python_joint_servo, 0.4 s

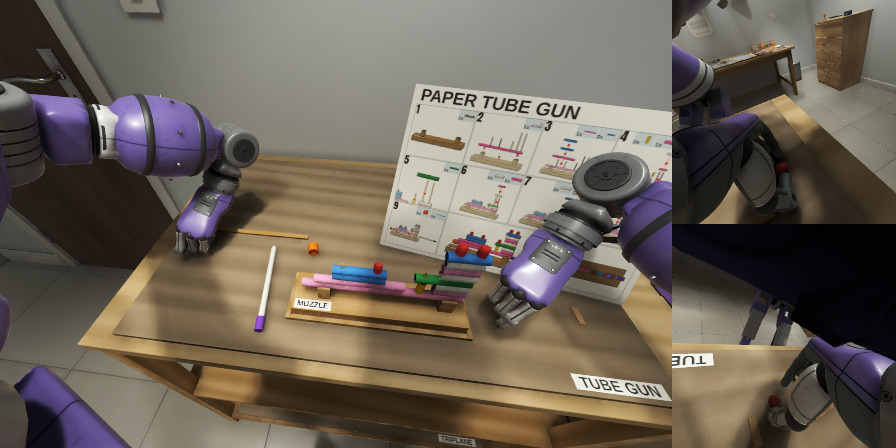R joints 104 30 -79 73 114 -104 -110, 467 -116 35, -8 3 -100, -91 40 8, 20, tips 15 20 124, 15 68 125, 7 44 70, -10 40 65. L joints 125 67 -121 88 99 -105 -140, 354 462 7, -8 33 -94, 97 24 0, 13, tips 17 -27 106, 17 -67 107, 6 -44 74, -10 -40 67. Torso joints 372. Base. Head 28 46. Camera 175 38 432, 61 33 -72, 47 -88 0
right.servo_j([1.811, 0.518, -1.377, 1.274, 1.992, -1.823, -1.912])
right.gripper.move(0.020)
right.move_thumb(0.015, 0.020, 0.124)
right.move_index(0.015, 0.068, 0.125)
right.move_middle(0.007, 0.044, 0.070)
right.move_ring(-0.010, 0.040, 0.065)
left.servo_j([2.185, 1.171, -2.106, 1.540, 1.736, -1.827, -2.446])
left.gripper.move(0.013)
left.move_thumb(0.017, -0.027, 0.106)
left.move_index(0.017, -0.067, 0.107)
left.move_middle(0.006, -0.044, 0.074)
left.move_ring(-0.010, -0.040, 0.067)
torso.move(0.372)
base.move(0.000, 0.000, 0.000)
head.move(0.490, 0.803)

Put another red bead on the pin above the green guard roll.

right.servo_j([1.837, 0.524, -1.355, 1.294, 2.014, -1.852, -1.878])
right.gripper.move(0.016)
right.move_thumb(0.015, 0.025, 0.124)
right.move_middle(0.006, 0.044, 0.075)
left.servo_j([2.172, 1.166, -2.106, 1.531, 1.734, -1.814, -2.451])
left.move_index(0.017, -0.066, 0.107)
head.move(0.487, 0.803)
